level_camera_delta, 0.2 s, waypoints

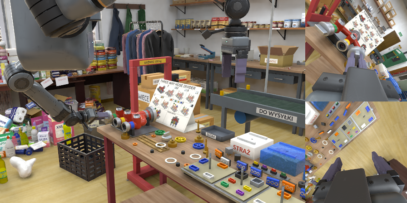R 252 154 887, 0 100 0, 13 0 -99, 94. L -270 466 1480, 71 18 68, 63 -61 -49, 13. Base. Camera 606, 0 25 97, 100 2 0

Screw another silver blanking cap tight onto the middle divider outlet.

R500500500 L475555535493513467487 B500500500
